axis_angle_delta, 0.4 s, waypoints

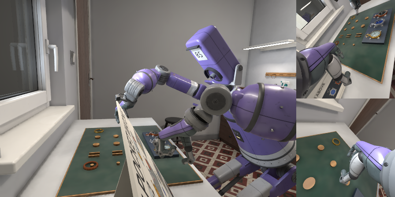R 623 -123 846, -1 0 -100, 38 -92 -1, 33, tips 15 14 110, 15 80 111, 7 43 74, -10 41 66. L 500 280 861, 0 1 -100, -77 64 0, 34, tips 15 -13 110, 15 -80 111, 6 -43 74, -10 -41 66. Base. Camera 675 716 1114, -21 -96 -15, -98 21 3

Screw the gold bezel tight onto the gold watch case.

right position: 5.6 -4.2 -0.7; rotation: 0.00 -0.02 1.00 33.3; gripper: 3.4; thumb: 0.0 0.0 0.0; index: 0.0 0.0 0.0; middle: 0.0 0.0 -0.1; ring: 0.0 0.0 0.0
left position: -0.1 0.0 0.0; rotation: -0.37 0.05 -0.93 0.5; thumb: 0.0 0.0 0.0; index: 0.0 0.0 0.0; middle: 0.0 0.0 0.0; ring: 0.0 0.0 0.0
base: 0.0 0.1 0.0
